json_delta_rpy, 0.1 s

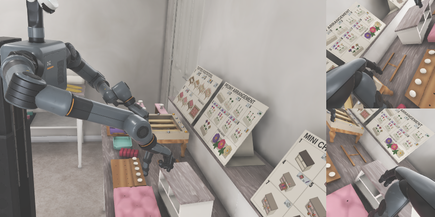R 621 -260 189, 0 0 -100, 78 63 0, 76, tips 17 0 123, 28 93 124, 6 93 125, -13 40 66. L 495 136 176, 3 4 -100, -99 13 -2, 51, tips 17 0 123, 28 -92 125, 6 -44 74, -13 -40 66. Base. Camera 677 -1238 759, -5 95 -32, 99 8 8

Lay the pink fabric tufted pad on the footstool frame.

{"right": {"position": {"x": -2.6, "y": -20.5, "z": -9.6}, "rotation": {"roll": -0.1, "pitch": -0.2, "yaw": -3.2}, "grip": 0.80}, "left": {"position": {"x": 1.4, "y": -23.3, "z": -5.3}, "rotation": {"roll": -0.2, "pitch": 0.1, "yaw": 2.4}}}
